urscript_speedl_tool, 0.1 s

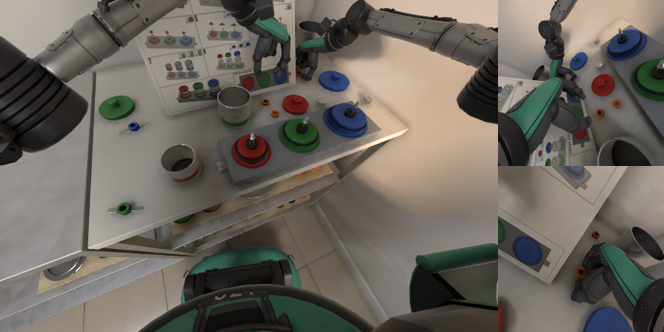R 189 355 580, -16 98 -9, -47 0 88, 21, tips 16 22 106, 17 72 107, 6 44 74, -10 40 66, -22 39 60. L 62 257 429, 1 100 1, -88 1 -47, 40, tips 15 -19 124, 24 -74 126, 6 -74 125, -10 -40 66, -21 -39 60. Base. Camera 351, 3 87 49, 100 -4 0

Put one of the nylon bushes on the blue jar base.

speedl(in_tool([-0.002, 0.001, 0.011, 0.00, 0.00, 0.00]), a=5) # right
rq_move(199) # right
set_thumb([0.000, 0.000, 0.000]) # right
set_index([0.000, 0.000, 0.000]) # right
set_middle([0.000, 0.000, 0.000]) # right
set_ring([0.000, 0.000, 0.000]) # right
set_little([0.000, 0.000, 0.000]) # right
speedl(in_tool([0.000, 0.000, 0.000, 0.00, 0.00, 0.00]), a=5) # left
rq_move(149) # left
set_thumb([0.000, 0.000, 0.000]) # left
set_index([0.000, 0.000, 0.000]) # left
set_middle([0.000, 0.000, 0.000]) # left
set_ring([0.000, 0.000, 0.000]) # left
set_little([0.000, 0.000, 0.000]) # left
set_base([0.000, 0.000, 0.00])
